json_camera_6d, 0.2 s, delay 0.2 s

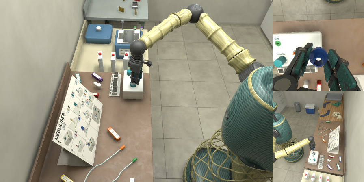R -1 -77 1406, -3 67 74, -34 69 -64, 39. Base. Camera 1192, 2 -66 -75
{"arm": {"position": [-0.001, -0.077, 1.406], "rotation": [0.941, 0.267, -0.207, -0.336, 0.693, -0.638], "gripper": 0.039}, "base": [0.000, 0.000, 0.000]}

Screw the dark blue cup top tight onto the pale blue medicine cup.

{"arm": {"position": [-0.019, -0.102, 1.437], "rotation": [0.996, -0.045, 0.079, 0.086, 0.741, -0.666], "gripper": 0.029}, "base": [0.000, 0.000, 0.000]}
